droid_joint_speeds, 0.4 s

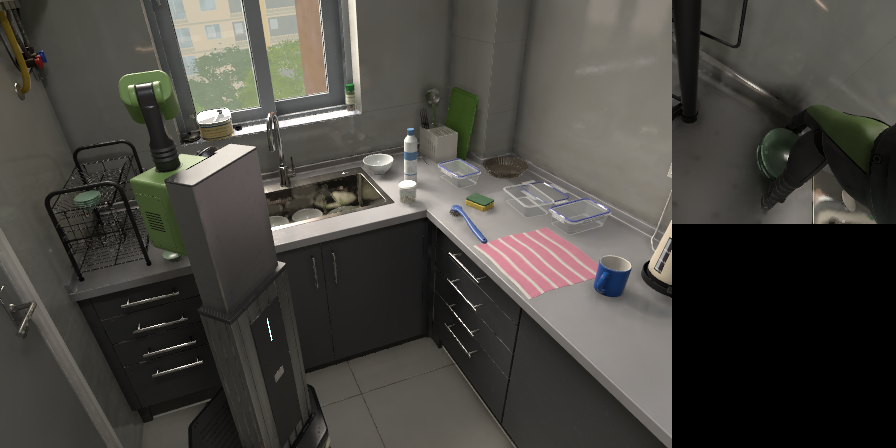R joints 46 29 47 -65 35, 647 -512 848, 1 0 -100, 63 -78 0, 96, tips 15 -9 124, 24 102 125, 6 102 126, -10 40 66. Torso joints 679. Base. Camera -843 708 1710, 43 -74 -51, -88 -46 -8

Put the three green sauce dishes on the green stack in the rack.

[0.01, 0.00, -0.02, 0.01, -0.02, 0.19, 0.000, 0.026, -0.001, 0.000, -0.027, 0.000, 0.000, -0.025, -0.003, 0.000, 0.000, 0.000, 0.000, 0.000, 0.000, 0.000]
